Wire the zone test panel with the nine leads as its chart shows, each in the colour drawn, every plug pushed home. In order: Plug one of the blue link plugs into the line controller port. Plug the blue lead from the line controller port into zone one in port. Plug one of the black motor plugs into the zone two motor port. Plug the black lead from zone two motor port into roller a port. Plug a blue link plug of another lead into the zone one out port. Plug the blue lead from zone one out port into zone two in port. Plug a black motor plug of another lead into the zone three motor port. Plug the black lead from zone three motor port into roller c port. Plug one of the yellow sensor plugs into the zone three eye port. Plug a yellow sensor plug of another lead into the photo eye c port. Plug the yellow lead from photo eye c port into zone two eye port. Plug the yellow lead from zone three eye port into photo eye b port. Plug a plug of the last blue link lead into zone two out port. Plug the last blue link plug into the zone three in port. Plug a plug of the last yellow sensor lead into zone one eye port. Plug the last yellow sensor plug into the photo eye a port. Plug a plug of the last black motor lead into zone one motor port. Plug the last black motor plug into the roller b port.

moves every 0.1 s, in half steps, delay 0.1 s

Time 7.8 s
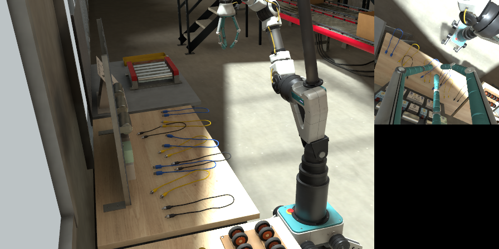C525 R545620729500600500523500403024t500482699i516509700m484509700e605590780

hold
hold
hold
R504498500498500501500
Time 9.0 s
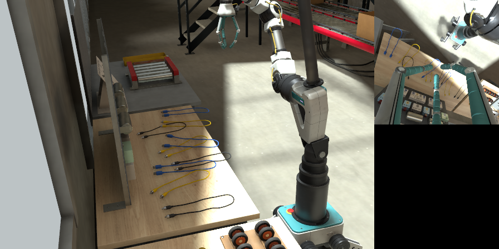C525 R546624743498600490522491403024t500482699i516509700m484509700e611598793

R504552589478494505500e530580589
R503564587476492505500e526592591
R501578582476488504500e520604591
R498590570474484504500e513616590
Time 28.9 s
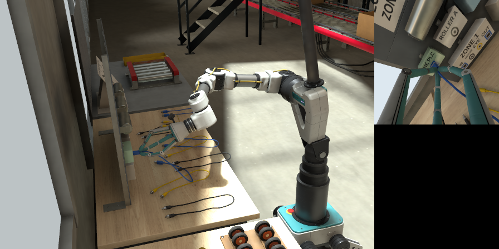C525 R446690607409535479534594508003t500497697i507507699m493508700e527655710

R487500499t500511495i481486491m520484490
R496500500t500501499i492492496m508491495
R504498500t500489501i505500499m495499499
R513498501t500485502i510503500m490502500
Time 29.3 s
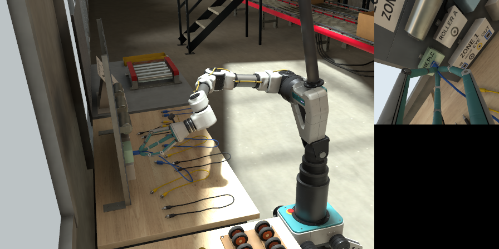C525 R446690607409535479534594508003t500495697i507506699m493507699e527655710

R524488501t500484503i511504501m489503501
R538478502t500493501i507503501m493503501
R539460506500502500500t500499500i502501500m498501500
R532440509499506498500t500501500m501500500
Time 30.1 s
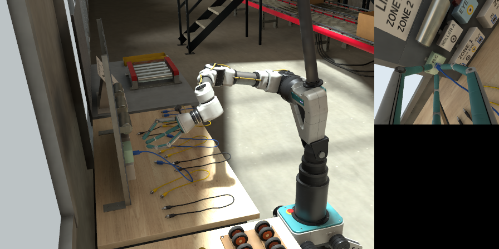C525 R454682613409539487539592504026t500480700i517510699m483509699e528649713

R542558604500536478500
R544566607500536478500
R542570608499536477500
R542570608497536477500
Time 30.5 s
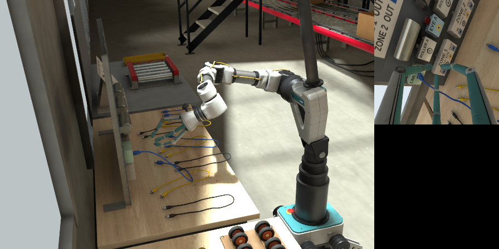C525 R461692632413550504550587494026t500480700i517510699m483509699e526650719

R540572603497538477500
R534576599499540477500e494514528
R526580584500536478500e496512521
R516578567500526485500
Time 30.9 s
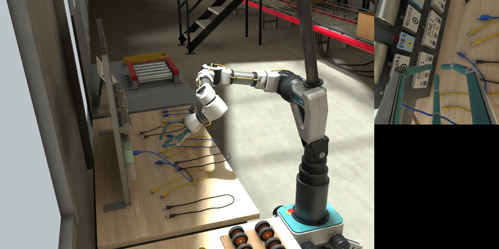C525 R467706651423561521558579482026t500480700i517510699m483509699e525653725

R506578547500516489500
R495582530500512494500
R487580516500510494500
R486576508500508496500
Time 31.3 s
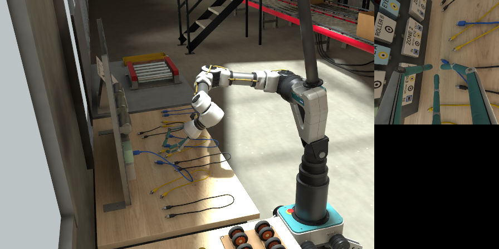C525 R468719659430565528560576475026t500480700i517510699m483509699e524659727

R489560505500506496500
R494534502
hold
hold
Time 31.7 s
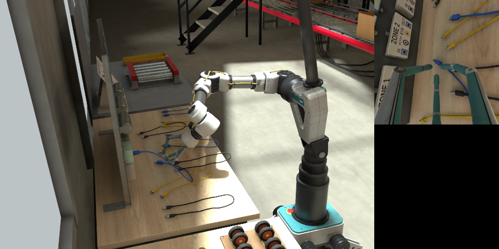C525 R466729660432567531561574473026t500480700i517510699m483509699e523664726

R502498499
hold
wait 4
R487506510500494500500
R472514520500488500500
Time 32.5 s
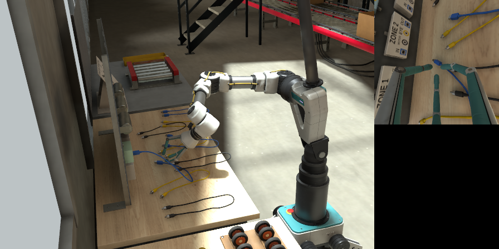C525 R466729660432567530562574473026t500480700i517510699m483509699e523664726

R457522533500482500500
R454526536500478500500
R464528528500482500500
R475528519
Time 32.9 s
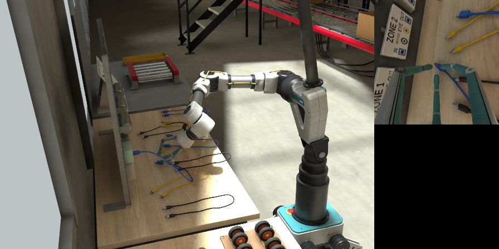C525 R458734666430567523564574480026t500480700i517510699m483509699e523666736

R488528507
R494528502t500503500i499499500m502499500
R500520500t500505500i497498500m504498500
R502512499t500505500i497498500m504498500
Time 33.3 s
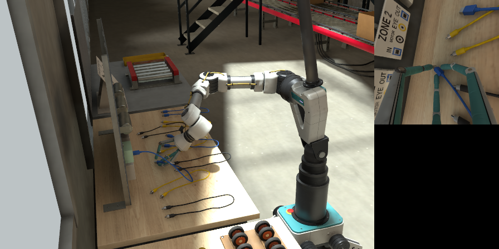C525 R456739667429567521565574481021t500483700i515508699m485508699e523668737

R503504497t500505500i497498500m504498500
Rt500505500i497499501m504498500
R504502498t500500499i496499501m504499501
Rt500502499i500501500m501501500
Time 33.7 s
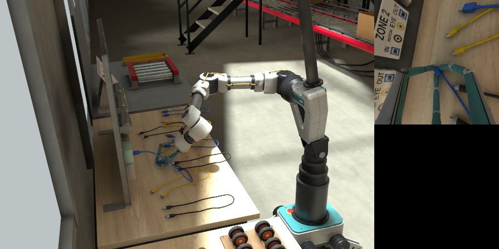C525 R456739667429567521564574481014t500486700i513506700m489505700e523669737

Rt500507498i495499498m506498498
Rt500511497i490497496m511496495
Ri488496496m511495496
Rt500510497i488495496m512495496
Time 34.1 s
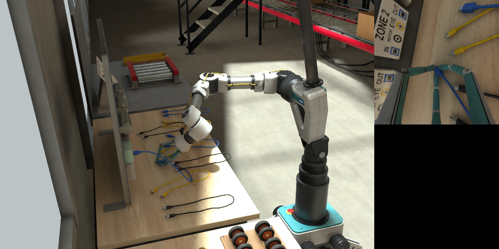C525 R456739667429567521564574481011t500488699i511505699m490504699e523669737

Rt500511497i487494495m513494495
Ri487493495m514494495
R502490495
R502470488500498500500
R502452469501492502500
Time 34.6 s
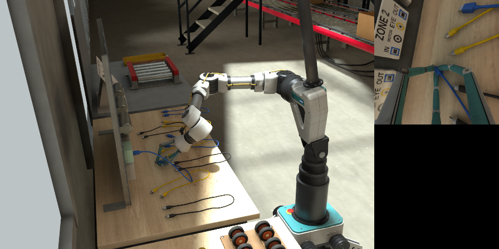C525 R456739666429567521564574481010t500489699i511505699m490504699e523668737

R503436438500478504500
R505434407500468506500t500508497i486493494m514493494e502468469
R504434388500462506500
R503436380500460506500
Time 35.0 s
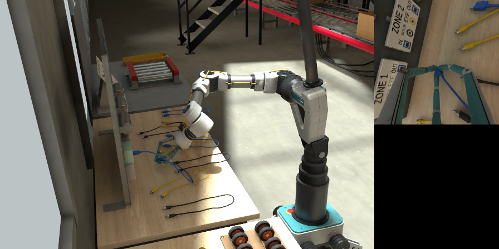C525 R456729656425565513564576489009t500490699i511505699m490505699e523663732

R502436378499458507500
R501440381499456509500
R497446387499454509500
R486462398501460508500t500507498i485494495m515493494
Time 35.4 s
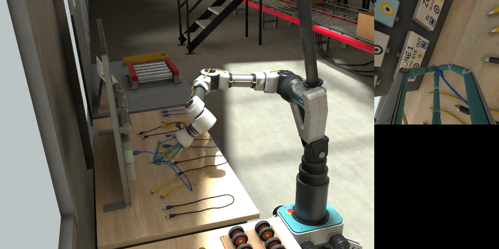C525 R456719635422562494562578504009t500491699i511505699m490505699e524660726

R470486415500474504500
R454506435499486503500
R443518456
R452516477
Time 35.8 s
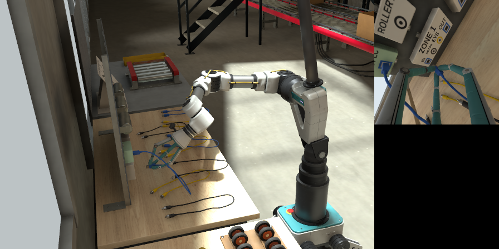C525 R451717620422561483559579513009t500490699i511506699m490505699e524662719

R468508491
hold
Ri484494494m516494494
hold
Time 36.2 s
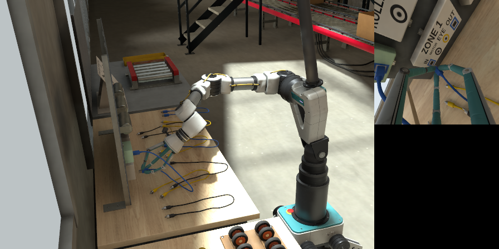C525 R445719618422560482559580513009t500490699i511506699m490505699e524664717

hold
hold
hold
hold
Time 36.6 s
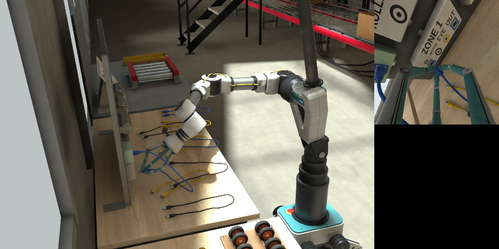C525 R445719618422560482559580513009t500491699i511506699m490505699e524664717

hold
hold
R504498498
hold
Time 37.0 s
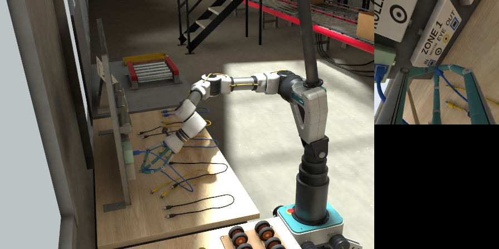C525 R445719618422560482559580513009t500491699i511506699m490505699e524664717

hold
Rt500506498i483495493m516495493
hold
hold
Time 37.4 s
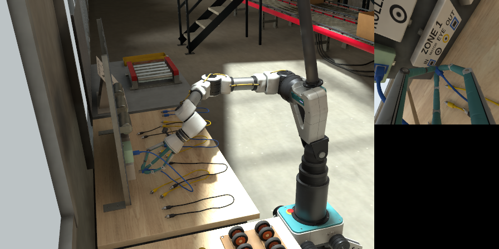C525 R445719618422560482559580513009t500491699i511506699m490506699e524664717

Ri485495494m516495494
R501498497503500503500
R498498496508502510500e504494477
R493496494512504514500i483494494
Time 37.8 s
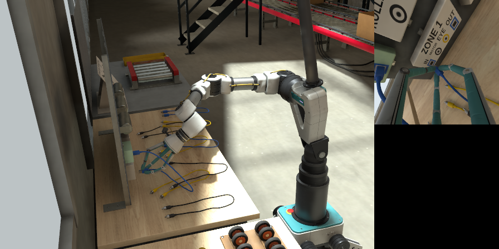C525 R445719618422560483558580514009t500491699i511506699m490506699e524664716

R493496492515504515500
R491496493512504513500t500505499
R491496495i484495494
R490498496504502505500
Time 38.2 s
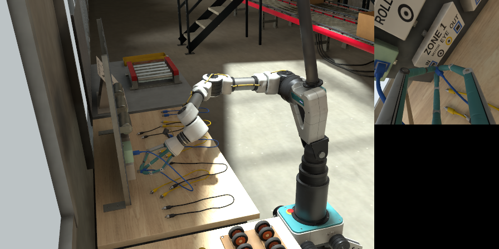C525 R443719618417555489552583519009t500491699i511506699m490506699e526662711

R490498497t500505498i483495493
R490498497
R488496498
R490496497
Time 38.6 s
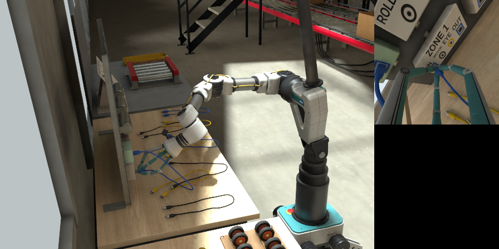C525 R441719617416554490551584519009t500491698i511507699m490506699e526663710

R490496497500500500500
Ri484493494
hold
Rt500502500
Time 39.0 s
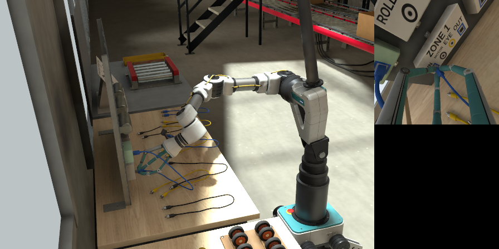C525 R440719617417554490552583519009t500493698i511509698m490508699e526663709

hold
Ri482490492m519491492
Rt500507498i476487490m525488489
Rt500508497i476487489
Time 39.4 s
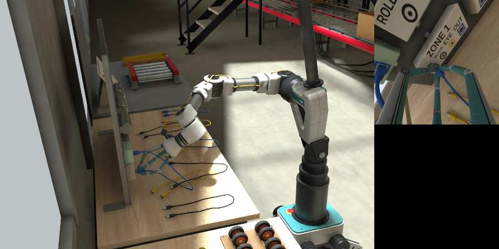C525 R440718617417554490552583519009t500493698i511508698m490508699e526663709

R491498499
Ri477489490
R489498500t500506498m524489489
R488498498
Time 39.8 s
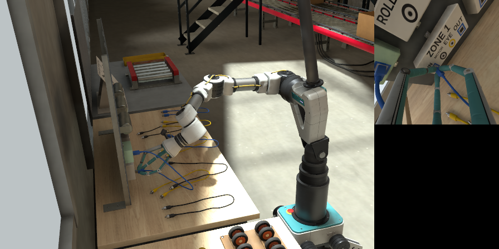C525 R440718617417554490552583519008t500494698i511508698m491508699e526663709

hold
R488498498
hold
hold
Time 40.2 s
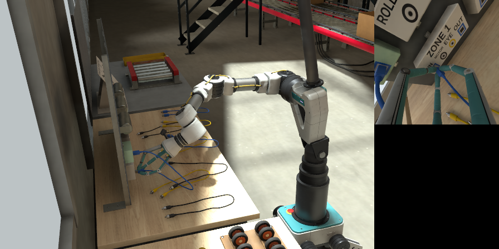C525 R440718617417554490552583519008t500494697i511509698m491509698e526663709

R489498500
hold
hold
Rt500506499i471486487m528485487
Rt500508497i469485485m530484485
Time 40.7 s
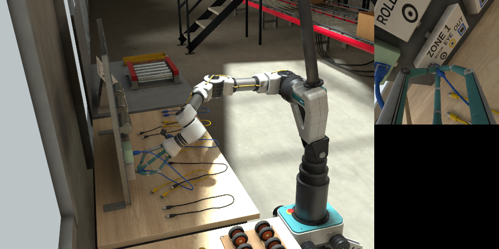C525 R440718617417554490552583519008t500494697i511509698m491509698e526663709

R487498499i470485486
R485498500t500508497i471486487m529486486
R485498500
R483498501t500507498i471486487
Rt500514494i475483489m524482488
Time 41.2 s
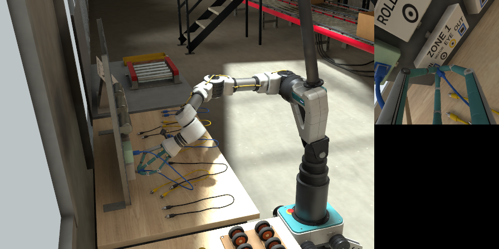C525 R440718617417554490552583519008t500495697i511509698m491509698e526663709

hold
hold
Rt500507497i474489489m527487488
Rt500506498i473491489m528488488
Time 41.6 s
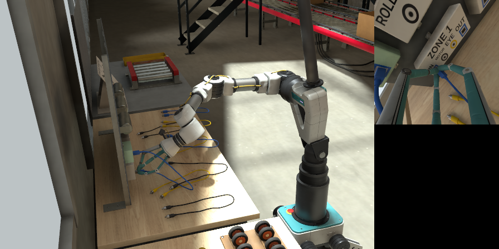C525 R439718617417554490552583519002t500501694i511504698m490505698e526663709

hold
hold
R498496501t500503499i486495495m515494495
R502498499t500499500i500499500m500499500
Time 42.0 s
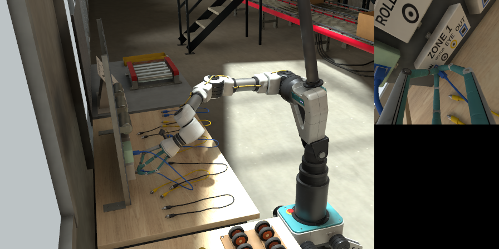C525 R439718617417554490552583519003t500501694i511505698m491506698e526663709

R504498500i501500500m499500500
R506500500i499499500m501499500
R509498501t500499500i499500500m501500500
Rt500498500i500500499m500500499
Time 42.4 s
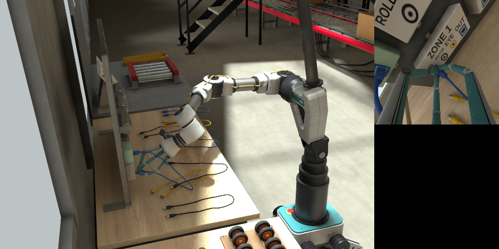C525 R439719617416554490552583519005t500500694i512505699m489506699e526663709

Rt500495500i503502499m497502499
Rt500496500i504503499
Rt500497501i502502500
R504498498t500493503i500501501
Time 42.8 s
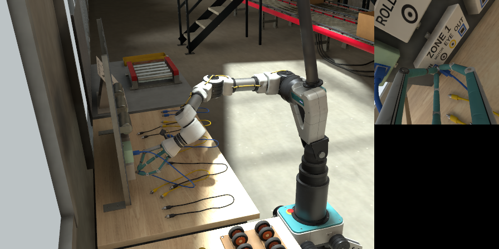C525 R439718617416554490551584519013t500495694i516508698m486508698e526663709

R511502500494498507500t500491504m499501501
R521508504490496513500t500491503i500501501
R531516507485496521500t500494502m499501501
R536518509482496525500t500496501
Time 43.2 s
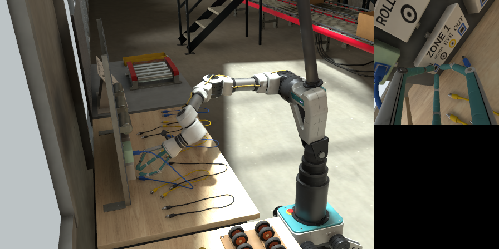C525 R441719617414550487548586517021t500485698i515509699m485509699e525664713

R537518506482496525500
R533516506483496522500
R525510503489496515500
hold
